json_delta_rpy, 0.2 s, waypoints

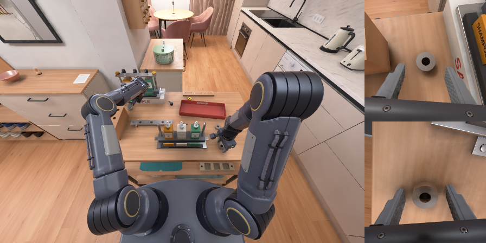R 371 -235 16, 0 0 -100, 96 28 0, 59. L 677 365 63, 13 56 -82, 97 -23 0, 58. Base. Head 0 53. Camera 48 0 682, 60 0 -80, 0 -100 0

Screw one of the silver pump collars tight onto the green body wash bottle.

{"right": {"position": {"x": 0.0, "y": 0.2, "z": 0.4}, "grip": 0.24}, "left": {"position": {"x": 0.0, "y": 0.0, "z": -0.1}}, "head": {"pan": 0.1, "tilt": 0.0}}
